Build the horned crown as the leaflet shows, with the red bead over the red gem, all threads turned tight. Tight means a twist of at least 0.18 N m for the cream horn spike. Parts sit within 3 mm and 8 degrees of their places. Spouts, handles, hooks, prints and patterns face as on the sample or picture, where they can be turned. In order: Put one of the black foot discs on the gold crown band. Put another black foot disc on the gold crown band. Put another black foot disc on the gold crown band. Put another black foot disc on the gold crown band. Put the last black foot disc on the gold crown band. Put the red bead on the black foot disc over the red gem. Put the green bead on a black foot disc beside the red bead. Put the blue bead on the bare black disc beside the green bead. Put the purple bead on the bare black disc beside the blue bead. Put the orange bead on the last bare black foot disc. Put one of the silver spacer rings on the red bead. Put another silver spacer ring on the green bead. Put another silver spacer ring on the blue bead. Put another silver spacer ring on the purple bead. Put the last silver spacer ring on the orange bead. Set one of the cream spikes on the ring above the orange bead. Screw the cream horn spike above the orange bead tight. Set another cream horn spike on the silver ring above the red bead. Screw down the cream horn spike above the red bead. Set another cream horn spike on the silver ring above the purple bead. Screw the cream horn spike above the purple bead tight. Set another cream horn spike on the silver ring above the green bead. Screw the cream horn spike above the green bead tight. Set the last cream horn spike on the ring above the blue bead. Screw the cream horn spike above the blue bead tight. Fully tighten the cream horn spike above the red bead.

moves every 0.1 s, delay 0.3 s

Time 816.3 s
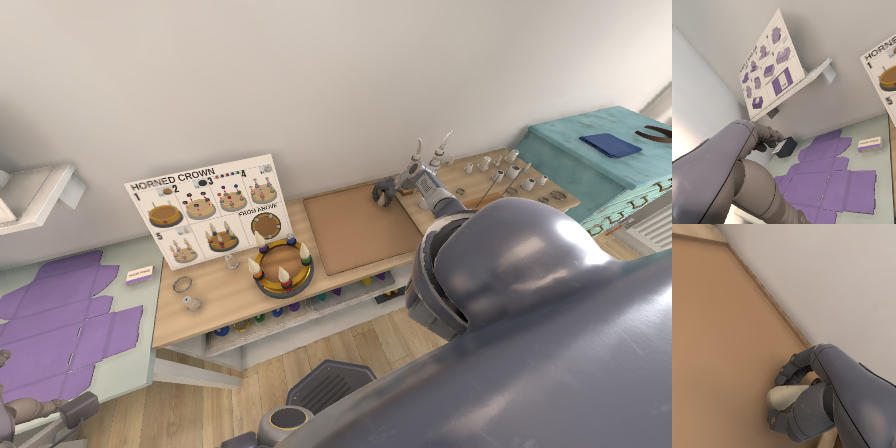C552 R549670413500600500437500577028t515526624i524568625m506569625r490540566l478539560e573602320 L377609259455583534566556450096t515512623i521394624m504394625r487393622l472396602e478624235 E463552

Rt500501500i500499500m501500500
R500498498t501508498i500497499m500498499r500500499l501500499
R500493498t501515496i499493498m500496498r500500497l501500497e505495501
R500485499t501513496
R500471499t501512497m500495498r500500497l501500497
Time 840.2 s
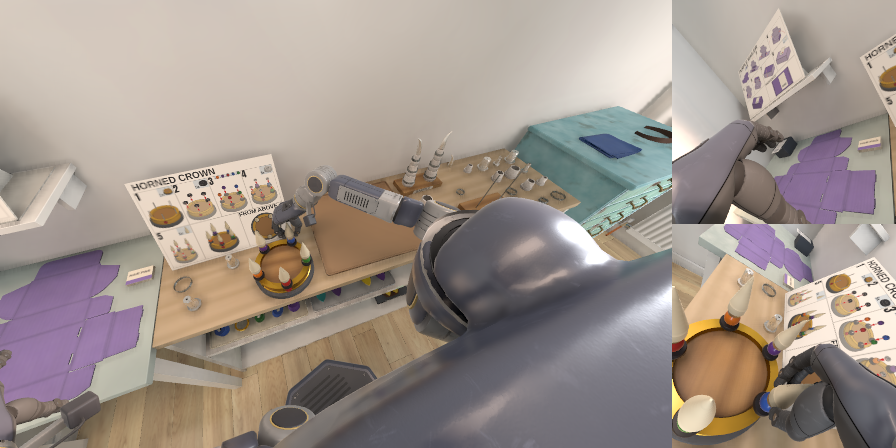C552 R463647358500600500400500509020t514529624i523564625m506563625r490541557l478540552e559601329 L377609259455583534566556450096t515512623i521394624m504394625r487393622l472396602e478623236 E463552

R499500499500550499500
R499499499500551499500
R499500499500552499500e459511499
R500500499500551499500
R500499499501543499500
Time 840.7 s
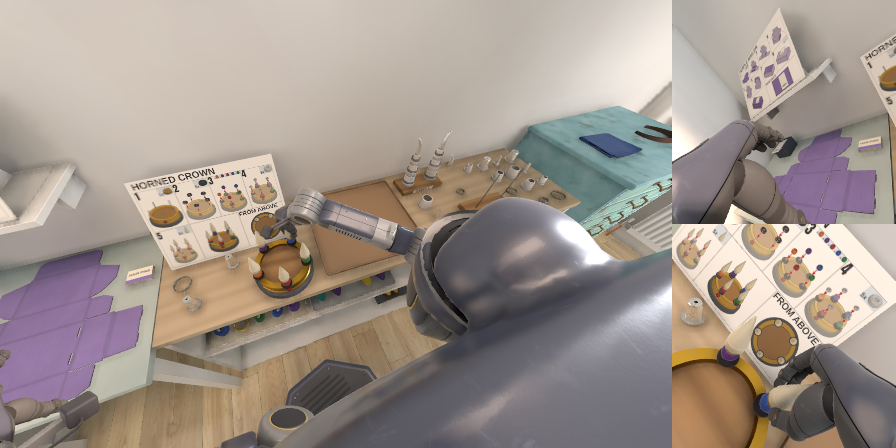C552 R463647358500600499445500583020t514528624i523564625m506563625r490542556l478541551e554614319 L377609259455583534566556450096t515512623i521394624m504394625r487393622l472396602e478624236 E463552

R500499499501532499500t503512496i500495498m500496498r499501499e468497506
R500499499500519499500t501505499i500498499m500498499r500501500
Rt500499500i500501500m500501500r500499500
Rt501498500i499502500m500502500r500499500
R500500498500500499500t501497500i500503500m500503500
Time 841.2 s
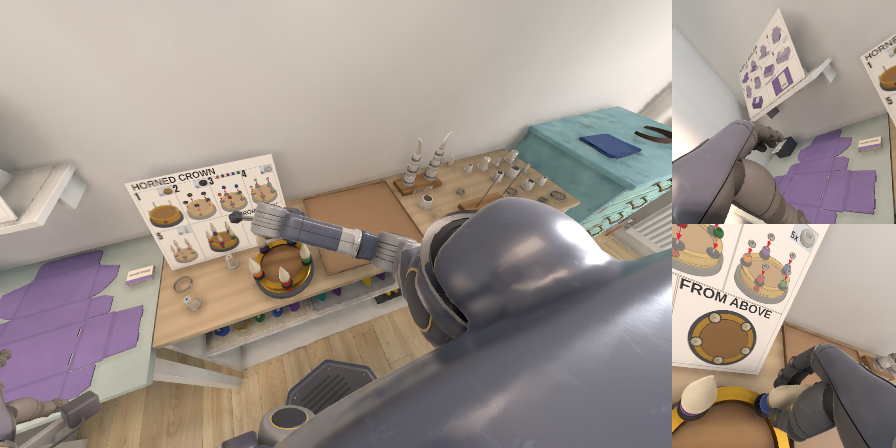C552 R463647358499600500518500598021t514528624i524564625m506563625r490543556l478541551e535617320 L377609259455583534566556450096t515512623i521394624m504394625r487393622l472396602e478623236 E463552

R500500498t501497500i500504500m500504500
Rt500497500i500504500
Rt501499500m500503500r500499504l500499501
R500500499500499500500l501498505
R500500499500491500500r500499507l500499504
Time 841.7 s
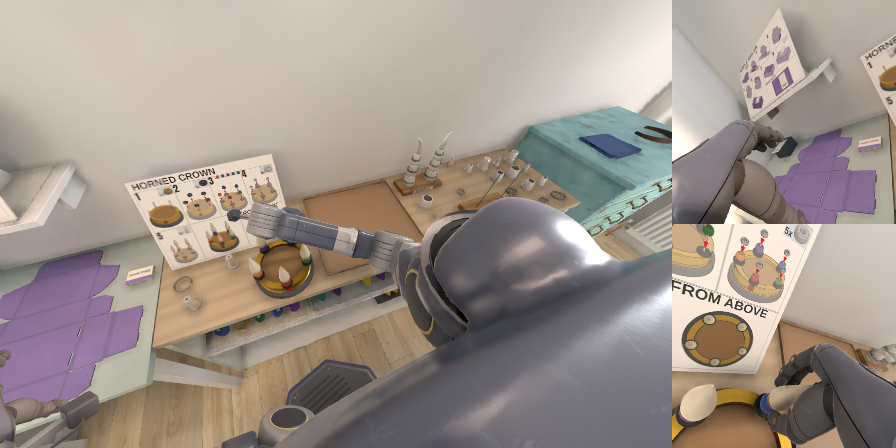C552 R463647358500600500521500598029t514524624i523568625m506567625r490542556l478541551e533617320 L377609259455583534566556450096t515512623i521394624m504394625r487393622l472396602e478623236 E463552

R501500499500481500500t501501500
R501499499500467500500i501500500r500500504l500500502e531501497
R501499499500455500500r500500502
R501499500500450500500r500500502e542492499
R500499499500449500500l501500502
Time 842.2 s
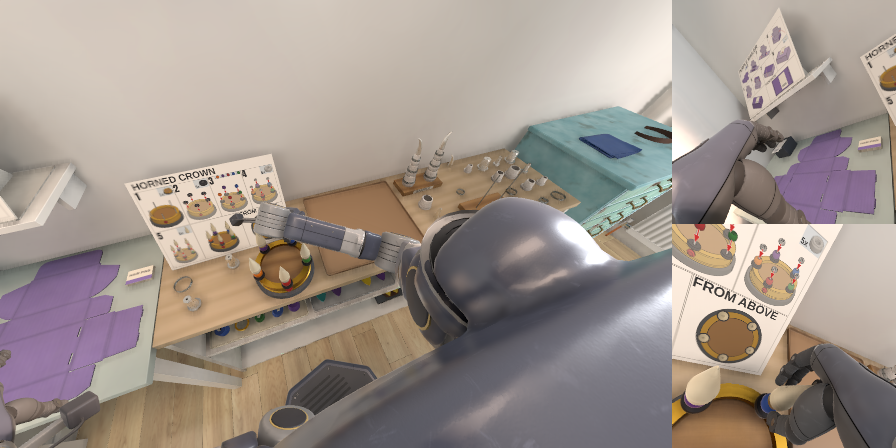C552 R463647358500600500500500600031t515523624i523570625m506569625r490540564l478540556e536617320 L377609259455583534566556450096t515512623i521394624m504394625r487393622l472396602e479623236 E463552

R500499499500450500500
R501499499500450501500e526474516
R501499500500451501500l500500501
R501499500500453501500
R500499500499453500500
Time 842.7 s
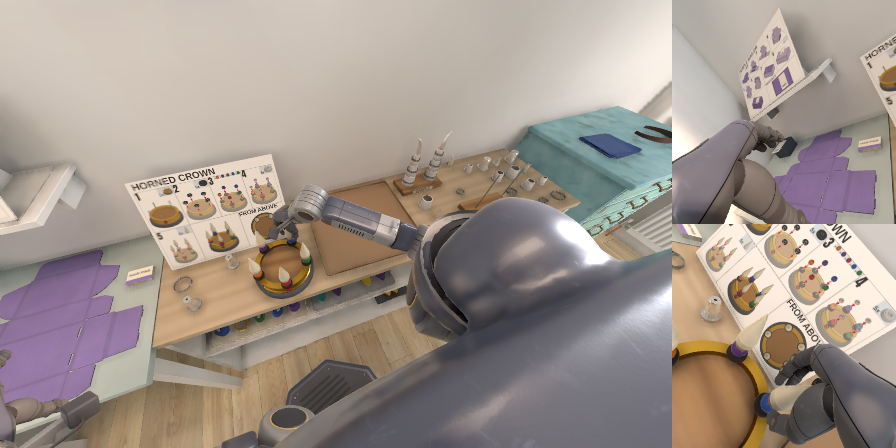C552 R463648357501600500420501560031t515524624i524569625m506569625r490540566l479539558e556612320 L377609259455583534566556450096t515512623i521394624m504394625r487393622l472396602e478623236 E463552

R499498500499452500500
R499498499500451501500
R499499498500450501500
R499499498500449501500
R499499499500448501500e450476518
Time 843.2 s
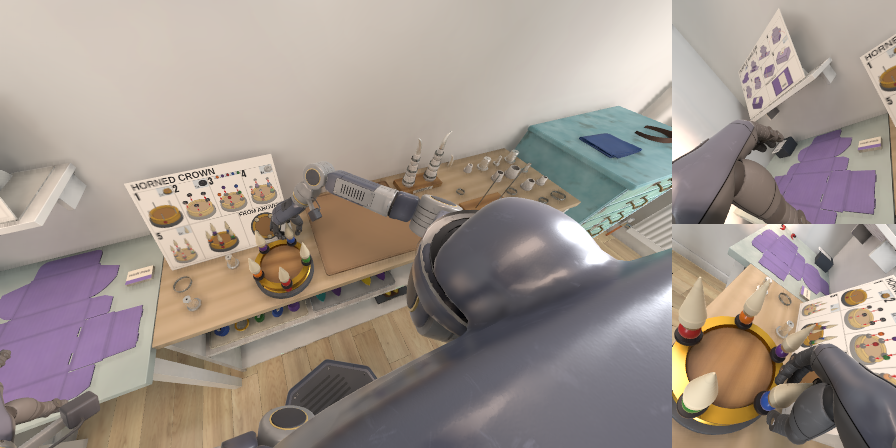C552 R463647358501600500403501474031t515524624i524569625m506569625r490540566l479539559e556599331 L377609259455583534566556450096t515512623i521394624m504394625r487393622l472396602e478624236 E463552

R500499499500453500500t500505500i500496500m500496500
R500498499500464500500
R500499498500477500500t500505500i500496500m500496500
R500499499501489500500t499500500i500496500m500496500
Ri500495500m500496500
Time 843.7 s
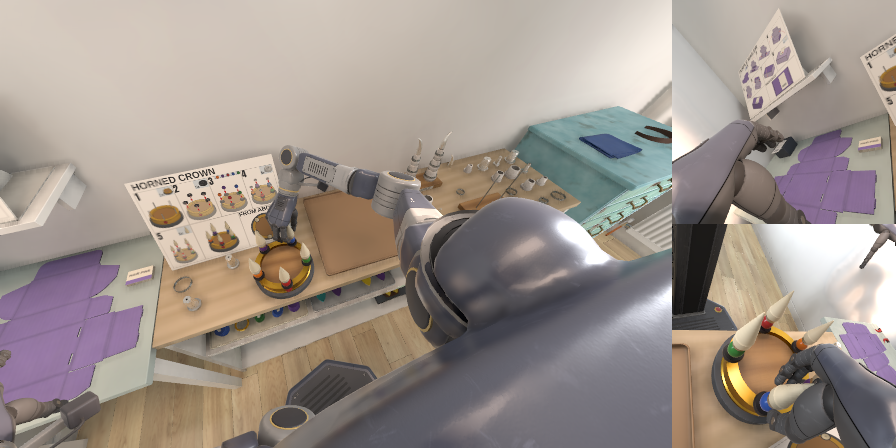C552 R463648357500600499461499408026t515526624i524567625m506567625r490540566l479539559e534589341 L377609259455583534566556450096t515512623i521394624m504394625r487393622l472396602e479623235 E463552

Ri499500500m500499500
Rt501508498i499498499
R501500500500505500500t501514497i499496499m500497499r500500497l500500498
R501500499500515500500t502517496i499493498m500494498
R501500499500528500500t502515496m500494497r500500497l501500497e530510497
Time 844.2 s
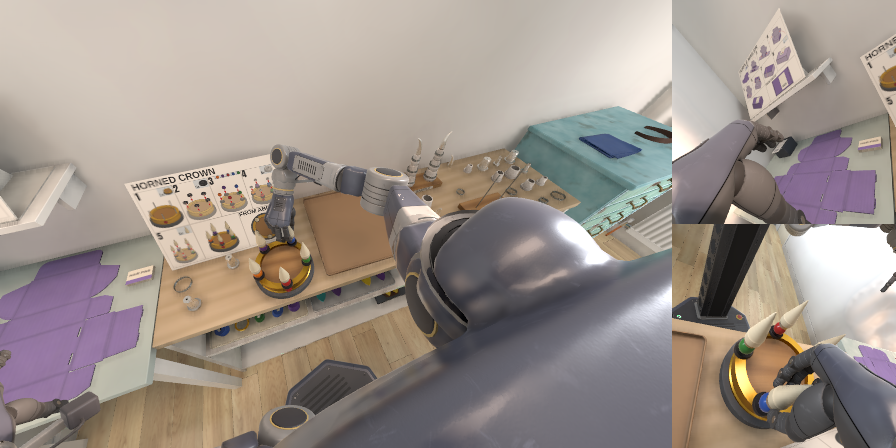C552 R463647358500600500476500403024t515526625i524565626m506564625r490540566l479539559e527587342 L377609259455583534566556450096t515512623i521394624m504394625r487393622l472396602e479623236 E463552

R501500498500541500500t502512497r500500497
R501500498500549500500t503514497i499492498m500494498r500500497l501501498
R501499499500551500500t503515496r500500497l500501498e547519483
R501499499500550500500m500493498r500500497l500500498
R500500498500549500500l500500498
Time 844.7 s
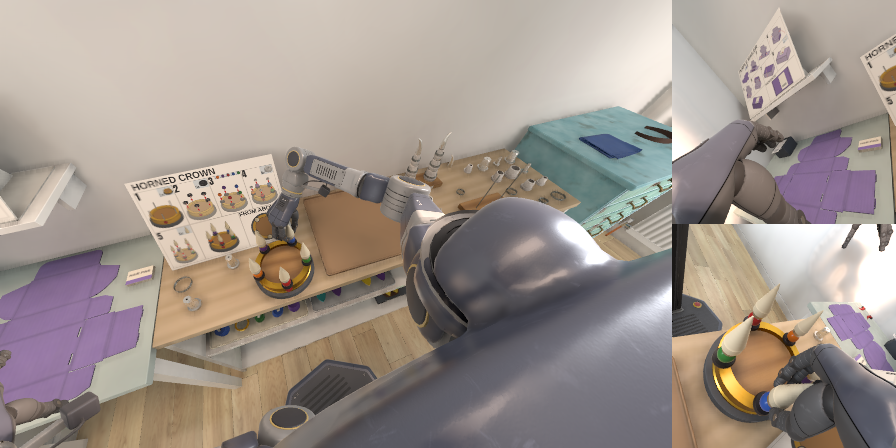C552 R463648358500600500433500426021t514529624i524564625m506564625r490540562l479539556e539592339 L377609259455583534566556450096t515512623i521394624m504394625r487393622l472396602e479623236 E463552

R500500498500547500500r500501497l500501498
R500500498501545500500
R500500498501545500500
R499500498500546500500t504515496r499501499l500501499
R499500498500546500500e487521487
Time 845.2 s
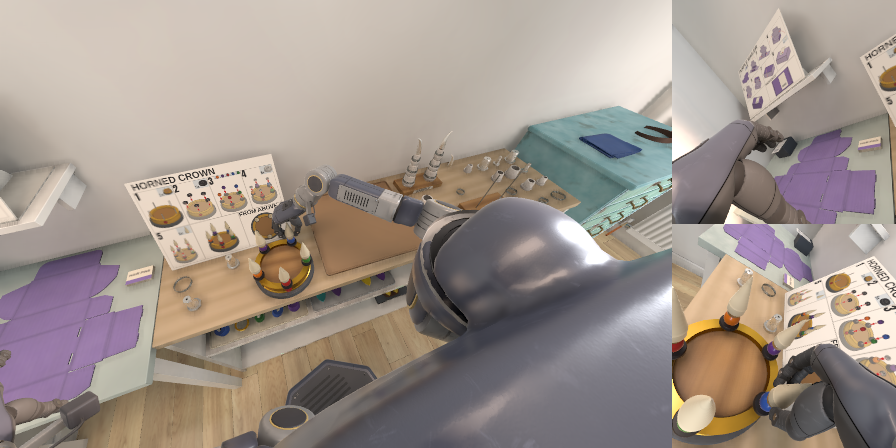C552 R463647358501600499400501509020t514529624i524564625m506564625r490541558l479541553e559601329 L377609259455583534566556450096t515512623i521394624m504394625r487393622l472396602e478624236 E463552

R499499498501548500500
R499500499501550499500t504515496r500501499l500500499
R499500499500552499500e458515499
R499499499501552499500
R499499499501544499500
